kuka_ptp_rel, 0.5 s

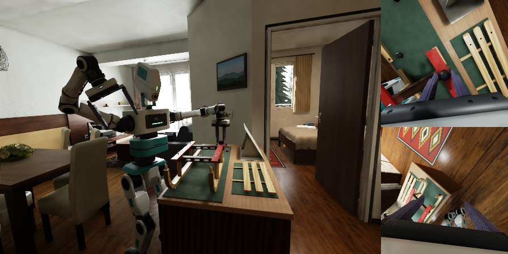R joints -6 116 34 78 -49 102 -129, 408 -435 445, 26 32 -91, -60 -69 -42, 128. L joints 98 52 -88 90 -85 99 -52, 499 307 200, -1 1 -100, 100 -1 -1, 41. Torso joints 380. Base. Camera 1106 -858 504, -60 79 -14, 80 60 -5

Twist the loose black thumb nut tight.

R: PTP_REL {A1 0.11, A2 -0.39, A3 -0.16, A4 0.53, A5 -0.25, A6 -0.27, A7 0.13}
L: PTP_REL {A1 -0.14, A2 0.23, A3 -0.32, A4 0.14, A5 -0.01, A6 -0.64, A7 59.35}
SET_torso({t1 2.8})
